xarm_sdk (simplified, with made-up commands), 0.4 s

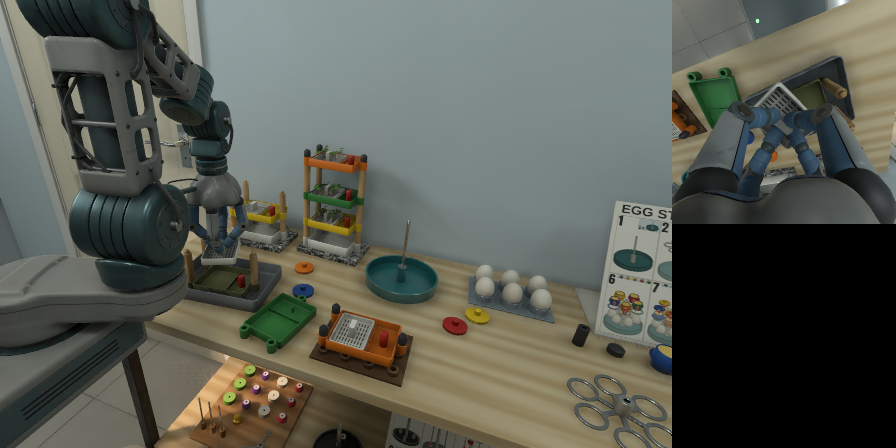R 367 -98 153, 0 0 -100, 89 46 0, 20, tips 0 -19 157, 13 0 155, 0 20 158, -14 0 154. Base. Camera -196 -565 529, 85 30 -42, 35 -93 4
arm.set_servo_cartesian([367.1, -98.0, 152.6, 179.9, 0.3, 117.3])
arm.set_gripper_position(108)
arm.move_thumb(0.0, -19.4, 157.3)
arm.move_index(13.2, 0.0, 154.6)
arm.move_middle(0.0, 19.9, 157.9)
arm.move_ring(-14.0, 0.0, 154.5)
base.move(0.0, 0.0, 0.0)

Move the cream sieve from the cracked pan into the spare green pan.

arm.set_servo_cartesian([338.1, -149.7, 141.1, 180.2, -0.1, 134.7])
arm.set_gripper_position(30)
arm.move_thumb(0.0, -9.3, 152.6)
arm.move_index(8.2, 0.0, 151.6)
arm.move_middle(0.0, 1.9, 148.9)
arm.move_ring(-9.0, 0.0, 152.5)
